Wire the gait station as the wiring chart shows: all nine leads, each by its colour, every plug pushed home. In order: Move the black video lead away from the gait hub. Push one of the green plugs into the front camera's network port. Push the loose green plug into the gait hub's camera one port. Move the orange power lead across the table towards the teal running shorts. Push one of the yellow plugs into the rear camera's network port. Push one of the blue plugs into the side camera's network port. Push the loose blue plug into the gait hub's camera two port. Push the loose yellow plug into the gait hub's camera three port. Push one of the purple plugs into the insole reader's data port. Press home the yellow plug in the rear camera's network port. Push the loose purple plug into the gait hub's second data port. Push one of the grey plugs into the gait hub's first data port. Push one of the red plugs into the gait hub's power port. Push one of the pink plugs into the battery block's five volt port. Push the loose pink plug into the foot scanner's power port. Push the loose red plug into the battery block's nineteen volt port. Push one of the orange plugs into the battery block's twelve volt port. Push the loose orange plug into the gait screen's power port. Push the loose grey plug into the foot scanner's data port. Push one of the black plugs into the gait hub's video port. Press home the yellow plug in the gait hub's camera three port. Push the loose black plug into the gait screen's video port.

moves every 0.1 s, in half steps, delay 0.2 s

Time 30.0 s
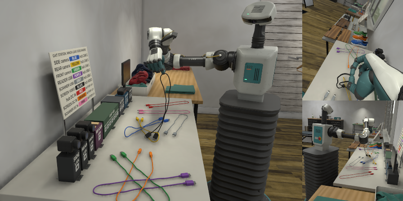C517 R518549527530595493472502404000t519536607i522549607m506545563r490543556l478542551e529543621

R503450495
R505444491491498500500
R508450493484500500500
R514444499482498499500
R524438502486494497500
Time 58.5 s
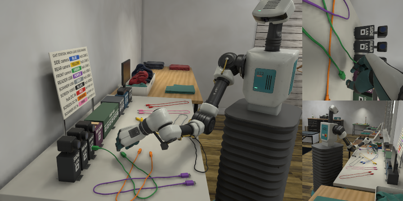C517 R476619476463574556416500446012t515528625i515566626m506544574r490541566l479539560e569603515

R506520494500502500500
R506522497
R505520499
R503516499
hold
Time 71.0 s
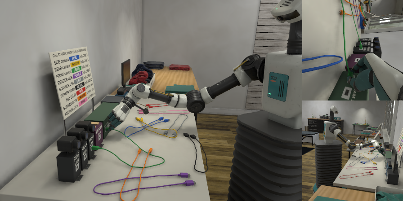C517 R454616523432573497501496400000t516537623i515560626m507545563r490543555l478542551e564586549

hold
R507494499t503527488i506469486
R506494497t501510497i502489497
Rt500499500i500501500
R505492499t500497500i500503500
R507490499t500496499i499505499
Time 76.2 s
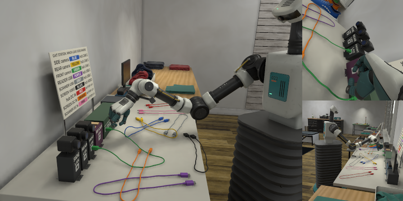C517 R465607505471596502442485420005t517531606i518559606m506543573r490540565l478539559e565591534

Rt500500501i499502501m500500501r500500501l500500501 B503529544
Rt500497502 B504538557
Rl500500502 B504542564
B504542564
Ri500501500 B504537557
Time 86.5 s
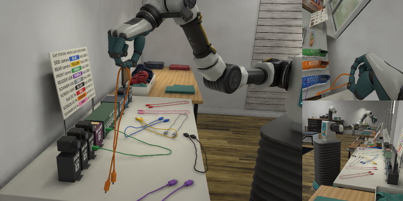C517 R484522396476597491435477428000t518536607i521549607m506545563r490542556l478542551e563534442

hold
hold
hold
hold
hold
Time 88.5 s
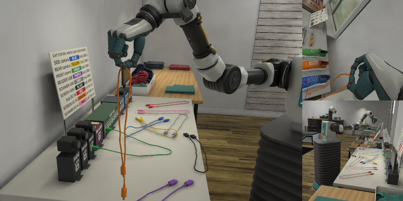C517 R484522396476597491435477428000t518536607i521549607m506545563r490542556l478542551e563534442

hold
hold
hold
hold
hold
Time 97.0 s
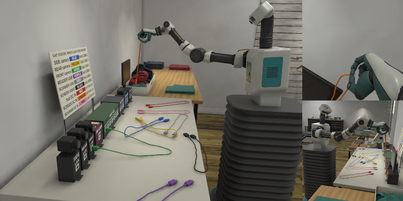C517 R483517697440580505420440506000t518536607i521549607m506545563r490542556l478542551e585535653

hold
hold
hold
hold
hold
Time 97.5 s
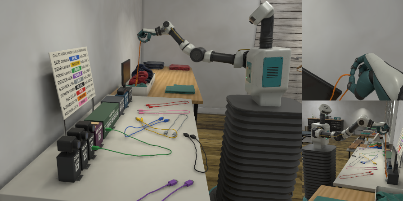C517 R482517698439579505421439506000t518536607i521549607m506545563r490542556l478542551e585534654

hold
hold
hold
hold
hold
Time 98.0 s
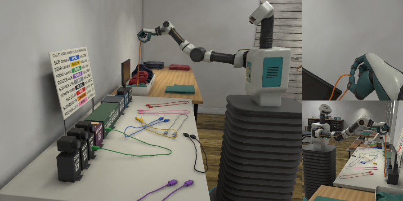C517 R482517698439579505421439506000t518536607i521549607m506545563r490542556l478542551e585534654

hold
hold
hold
hold
hold
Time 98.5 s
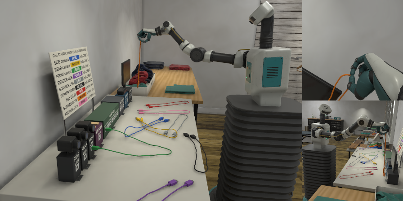C517 R482517698439579505421439506000t518536607i521549607m506545563r490542556l478542551e585534654

hold
hold
hold
hold
hold
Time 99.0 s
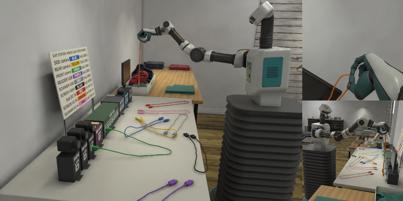C517 R482517698439579505421439506000t518536607i521549607m506545563r490542556l478542551e585534654

hold
hold
hold
hold
hold
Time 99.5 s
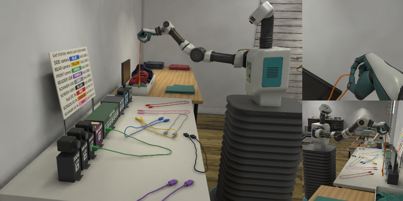C517 R482517698439579505421439506000t518536607i521549607m506545563r490542556l478542551e585534654

hold
hold
hold
hold
hold
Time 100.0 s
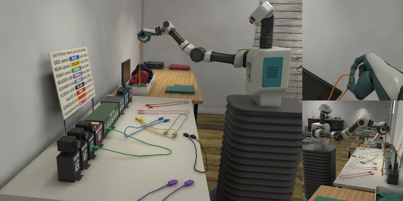C517 R482517698439579505421439506000t518536607i521549607m506545563r490542556l478542551e585534654

hold
hold
hold
hold
hold
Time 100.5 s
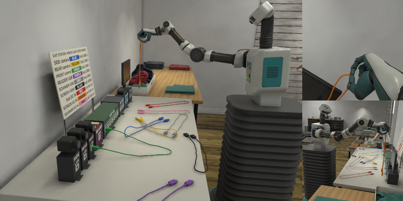C517 R482517698439579505421439506000t518536607i521549607m506545563r490542556l478542551e585534654

hold
R505518503
R508540509
R508560514
R508562509
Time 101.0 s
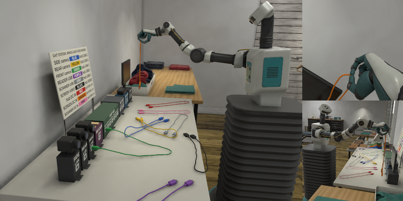C517 R483521699439579505421439506000t518536607i521549607m506545563r490542556l478542551e586539655

R511564501
R514560492
R519548474
R524538458
R529536452
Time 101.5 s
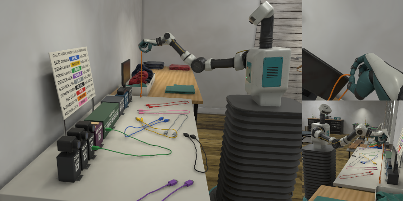C517 R485537700439579505421439506000t518536607i521549607m506545563r490542556l478542551e589552658

R534540457
R545544473499500495500
R557550489499500490500
R565554495497498485500
R566558496498496480500
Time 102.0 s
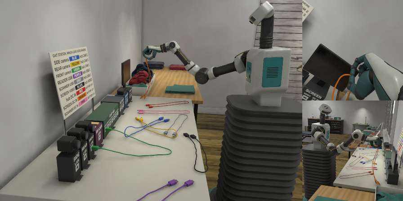C517 R494548690441581505420441507000t518536606i521549607m506545563r490542556l478542551e597572658

R568558497497498477500
R567560499498498476500
R566560501499498477500
R565560503498498478500
R567560504497500477500
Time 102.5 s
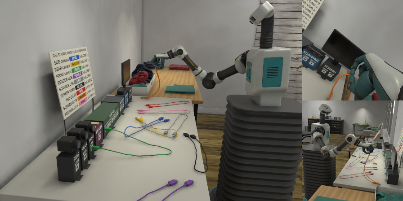C517 R512565690456590503410456506000t518536606i521549607m506545563r490542556l478542551e612582667

R566560505497500477500
R566560505497500477500
R564560504498500478500
R565560503499500477500
R564560504498500476500
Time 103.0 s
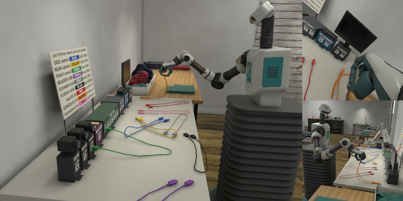C517 R530583692475597501403475507000t518536606i521549607m506545563r490542556l478542551e631584677

R564560504498500476500
R564560504498500476500
R564562504499500474500
R564562504499500474500
R565562503499500477500
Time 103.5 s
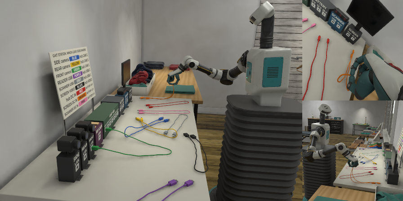C517 R547600694496600500400496507000t518536606i521549607m506545563r490542556l478542551e648578685

R564562504499500477500
R564564504498502478500
R558562503498502480500
R549556503498500483500
R540548502498500487500
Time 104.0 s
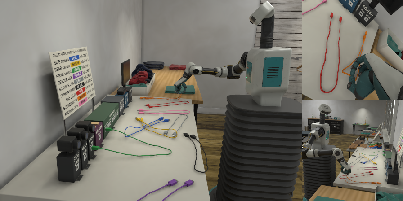C517 R565618696517599499402517508000t518536606i521549607m506545563r490542556l478542551e660569690

R529538502499500493500
R520528502500500496500
R510516499
hold
hold
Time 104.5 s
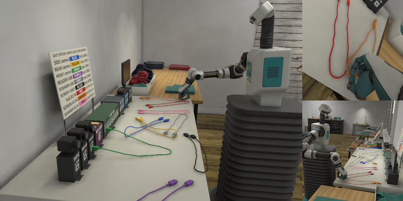C517 R573629697526597498404526508000t518536606i521549607m506545563r490542556l478542551e665569690

hold
hold
hold
hold
hold
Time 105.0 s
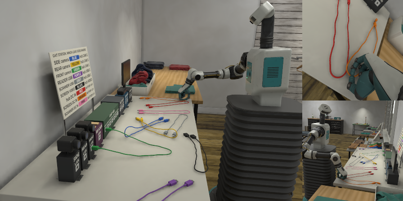C517 R573629696526597498404526508000t518536607i521549607m506545563r490542556l478542551e665569690

R501494498t500506497i499495497m500500501
Rt500502499i499501499m500499505r500499502l501498502
R501494498t499497499i498510500m500499509r500499505l500499505
R499494497t500495500i498514500m500499509r500498509l501498505
R499490497t500494501i498514501m500500506l500499504
R501484498t500496501i499507501m500500504l500500502
R503472499t500499500r500500502l500500502
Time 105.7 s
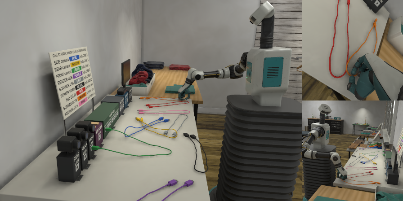C517 R573629697526597498404526508002t518534606i519557607m506543571r490541561l478540555e665568691

R502462501
R501460498l501499502e483376530
R499472495e479394520
R499486495e486448508
Rl500500501e497492501
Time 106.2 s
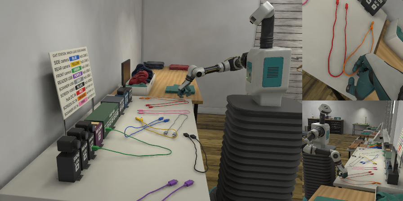C517 R573622697526597498404526508008t518530606i518564608m506543575r490540566l478539558e663550696

Re500502500
hold
hold
R494488494e513574489
R485480489500498500500e510620478
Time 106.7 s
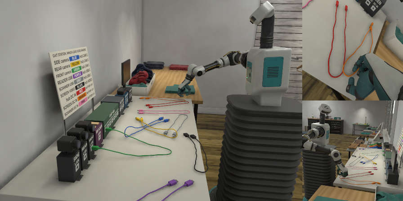C517 R573621696526597498404526508008t518531606i518564608m506543575r490540566l479539560e662543697

R481478485e496608475
R480476486499496502500e484570479
R468470475500492504500e472576472
R455466463500488509500
R444468449501486507500
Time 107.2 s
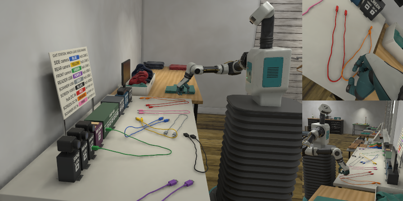C517 R569617694525597498403525506008t518531606i518564608m506543575r490540566l479539560e662564692

R438470446502484501500
R435474440500484496500
R431476431502482492500
R429480427504482493500
R432480429503484495500
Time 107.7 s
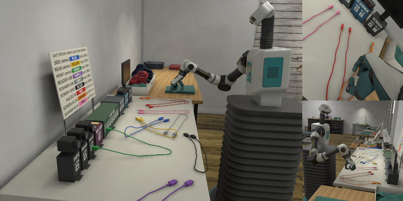C517 R555610682522598500403522494008t518531606i518564608m506543575r490540566l479539560e639590675

R446482441501488498500
R470488464
R493494489
hold
hold
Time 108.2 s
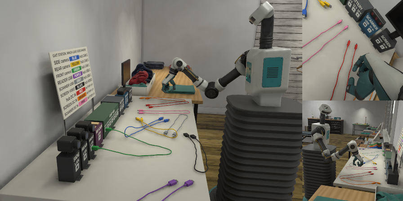C517 R539606667525597504405526482008t518531606i518564608m506543575r490540566l479539560e613596652

hold
hold
Rt500499502i499501503
Rt500492510i497510512
Rt500480517i497526517
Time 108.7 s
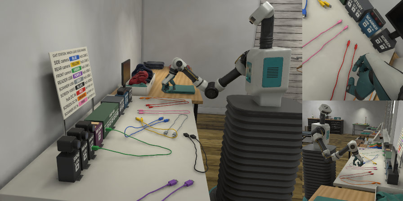C517 R539606667525597505405526482008t518531606i518564608m506543575r490540566l479539560e613596652

Rt499466515i498536512
Rt500466508i500530504
Rt499476501
Rt498489498
hold
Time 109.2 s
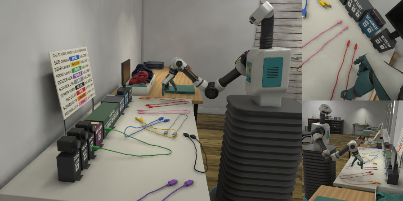C517 R539606667525597504405525482064t517494625i515603624m506543575r490540566l479539560e613596652

Rt499501500i500499500
R492498502503498502500t500513501i500488501
R476500505509498508500t500517501i500488500
R467502506520494518500i500491500
R464502507531490527500t500512500i500491499
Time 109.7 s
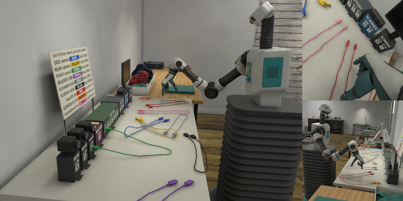C517 R538606668524597506405525482059t516495624i515596626m506543575r490540566l479539560e613596652

R463502509534488529500t500514500i500488500
R460502509531490527500t500515500i500488500
R468502507521494516500t500512500i500488500
R485500503509498508500t500509500i500488500
Rt500508500i500488500
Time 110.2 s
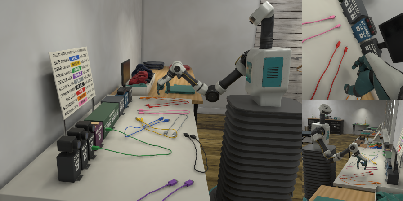C517 R527608671501595531403508478029t515517624i515579625m506543575r490540566l479539560e613600644

Rt500499500i500498500
Rt500505499i500494499m500500498r500500499l500500499
Rt500499500i500499500m499500500r501500500l501500500
Rt500505499i500494499m500500499r500500499l500500499
Rt500502500i500499500m500500501r500500501l500500501 B500505503
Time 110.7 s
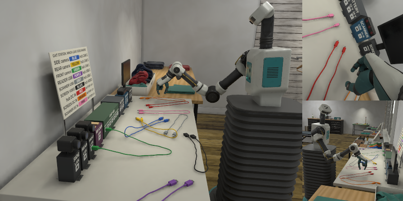C517 R525608672500594533403507478016t515525624i515567625m506543574r490540566l478539559e612600642

Rt500503499i500497499m500501500r499500500l500501500 B502516512
Rt500499501i500501501m500500501r500500501l500500501 B503530522
Rt500501500i500499500l501500500 B503543532
Rt500505499i500495499m500500498r500500498l501500499 B504553539
Rt500501500i500501500m499500500r500500499l501500500 B504560543
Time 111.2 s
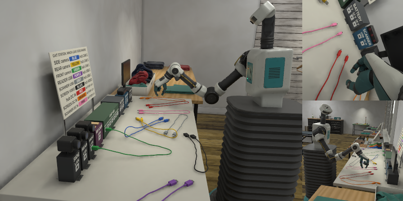C517 R519608658498595532404507474012t515527624i516565625m506544574r490540566l478539560e608601634

Rm500500501r500501500 B504562545
Ri499504501m500500501r500500501l500500501 B504558543
B504553539
B503543532
B502531523
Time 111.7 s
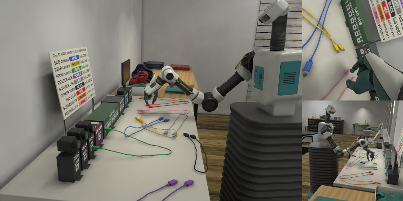C517 R503607603493594532409507459011t515528624i515566625m506544574r490540566l479539560e595600595

B501516512
hold
hold
hold
hold
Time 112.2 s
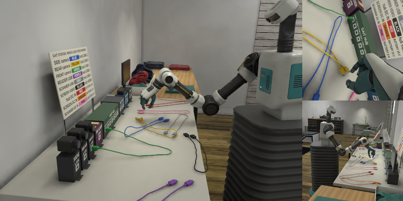C517 R499607583491594532411507454012t515528624i515566626m506544574r490540566l479539560e591600577

hold
hold
hold
hold
R472504500510496510500
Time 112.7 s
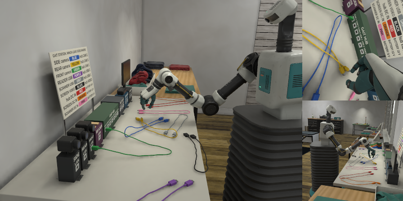C517 R499608583491594532411507454012t515528624i515566626m506544574r490540566l479539560e591600577

R445514499525490521500
R438526495538486531500
R449538492544484536500
R474546490534486529500
R493542492518492517500
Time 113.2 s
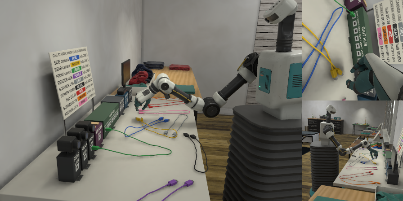C517 R488612584474584547414502449012t515528624i515566626m506544574r490540566l479539560e591601571

R501524494508496507500
R502508497
hold
hold
R498496508
